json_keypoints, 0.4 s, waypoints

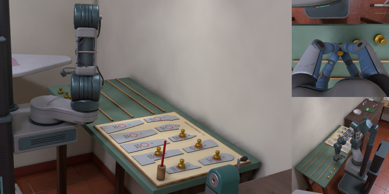R 272 132 42, 0 0 -100, 71 70 0, 11, tips 0 -15 157, 15 0 157, 0 15 157, -15 0 157. Base. Camera -473 -1566 770, 50 79 -35, 86 -51 7
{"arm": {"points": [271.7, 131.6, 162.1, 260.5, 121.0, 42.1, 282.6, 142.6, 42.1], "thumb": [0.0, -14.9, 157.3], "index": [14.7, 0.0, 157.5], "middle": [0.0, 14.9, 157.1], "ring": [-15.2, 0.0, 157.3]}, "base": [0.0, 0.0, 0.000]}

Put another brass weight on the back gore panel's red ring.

{"arm": {"points": [319.6, -15.6, 178.2, 312.2, -22.7, 58.2, 326.5, -8.7, 58.1], "thumb": [0.0, -6.4, 153.3], "index": [1.3, 0.0, 150.6], "middle": [0.0, 2.5, 150.9], "ring": [-1.6, 0.0, 150.5]}}
